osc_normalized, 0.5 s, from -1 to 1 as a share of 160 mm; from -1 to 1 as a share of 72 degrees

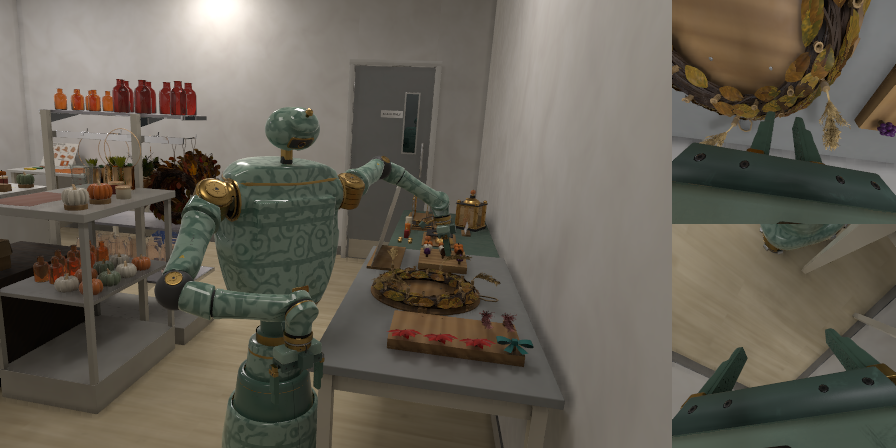R 433 -194 29, 0 0 -100, 0 100 0, 110. L 80 769 154, 20 15 -97, -58 81 1, 26. Base. Camera 1324 -789 683, -77 60 -22, 61 79 4

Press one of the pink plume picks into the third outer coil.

[0.000, 0.000, 0.000, 0.000, 0.000, 0.000, -1.00, 0.859, -0.397, 0.004, 0.000, -0.002, -0.394, 0.45, 0.000, 0.000, 0.000]
